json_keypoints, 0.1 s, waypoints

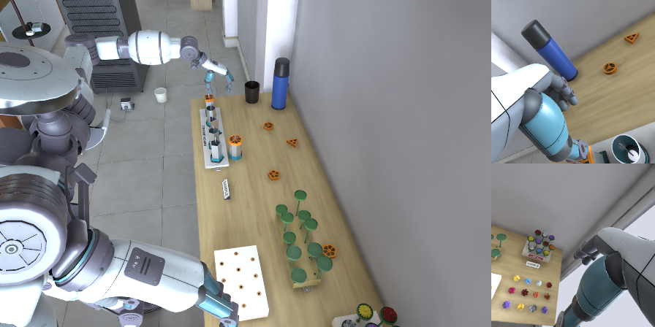R 405 -500 1447, 0 0 -100, 96 -27 0, 119, tips 21 -14 152, 30 130 154, 6 130 155. L 549 697 1020, 1 2 -100, -99 -12 -1, 68, tips 21 -14 153, 34 -102 155, 9 -102 155. Base. Camera 473 -688 1931, 10 68 -72, 99 -15 0
{"right": {"points": [405.4, -499.5, 1567.2, 338.2, -481.2, 1447.2, 472.1, -518.4, 1447.1], "thumb": [21.3, -13.6, 151.9], "index": [29.9, 129.6, 153.6], "middle": [5.8, 130.3, 154.5]}, "left": {"points": [547.9, 695.0, 1140.0, 505.4, 691.9, 1019.5, 592.5, 702.3, 1020.5], "thumb": [21.1, -13.8, 152.9], "index": [34.1, -101.8, 154.8], "middle": [9.4, -102.0, 154.6]}, "base": [0.0, 0.0, 0.000]}

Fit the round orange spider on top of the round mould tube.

{"right": {"points": [406.6, -499.2, 1567.0, 339.3, -480.8, 1447.2, 473.2, -518.0, 1446.8], "thumb": [21.2, -13.5, 151.9]}, "left": {"points": [595.7, 672.1, 1119.7, 553.0, 666.7, 999.3, 640.3, 680.9, 1000.2], "thumb": [20.9, -14.0, 152.9], "index": [34.0, -102.1, 154.8], "middle": [9.4, -102.2, 154.6]}, "base": [0.3, -0.3, 0.001]}
